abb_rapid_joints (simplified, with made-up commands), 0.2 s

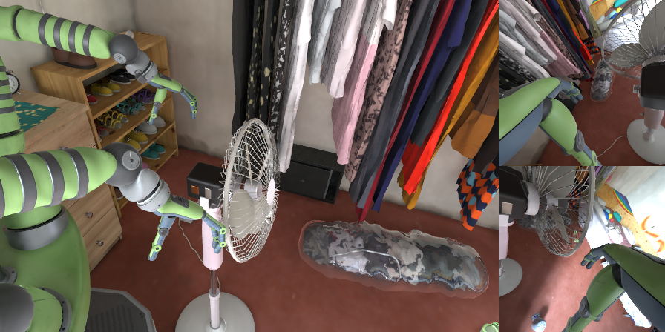R joints -9 -12 10 129 -53 54 49, 430 -271 1072, -10 -21 -97, 98 -17 -7, 118, tips 15 -28 141, 23 110 144, 6 110 144. L joints -11 -3 8 112 -39 45 34, 533 210 1128, 0 0 -100, -100 0 0, 118, tips 15 27 141, 23 -110 144, 6 -110 144. Torso joints 386. Camera 349 -697 1648, 37 69 -62, 90 -43 5
T_ROB_R: MoveAbsJ [-9.4,-12.1,10.4,129.3,-53.3,53.7,48.8], v10, fine, tool0;
T_ROB_R: g_MoveTo 118.1;
T_ROB_R: Set_thumb [15.1,-27.7,140.8];
T_ROB_R: Set_index [23.1,110.2,143.8];
T_ROB_R: Set_middle [6.2,110.4,143.7];
T_ROB_L: MoveAbsJ [-10.7,-2.5,8.0,112.0,-39.2,45.0,34.0], v10, fine, tool0;
T_ROB_L: g_MoveTo 118.1;
T_ROB_L: Set_thumb [15.1,27.5,140.9];
T_ROB_L: Set_index [23.2,-110.2,143.8];
T_ROB_L: Set_middle [6.1,-110.3,143.7];
Set_torso [386.2];

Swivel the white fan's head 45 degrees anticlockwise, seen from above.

T_ROB_R: MoveAbsJ [-9.7,-7.0,15.4,135.7,-60.3,56.1,64.4], v300, fine, tool0;
